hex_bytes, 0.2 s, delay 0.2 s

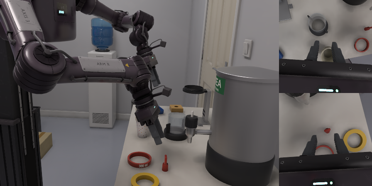R 80 358 743, 41 90 -12, -26 -1 -96, 42. L 81 226 1002, 40 91 -13, -31 0 -95, 30. Base. Camera 475, 1 26 96, 100 -3 0

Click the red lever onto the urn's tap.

7A18358638477F874A9E17FD8027FC800800800B90800800800
